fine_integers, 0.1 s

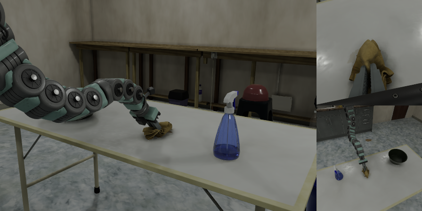R 811 -30 33, 71 0 -71, 0 -100 0, 9. Camera -207 -721 453, 80 54 -25, 56 -83 1
81051,-2983,3307,-28979,8,-12031,860

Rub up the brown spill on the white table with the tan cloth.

82037,-6464,2815,-29062,18,-11905,455
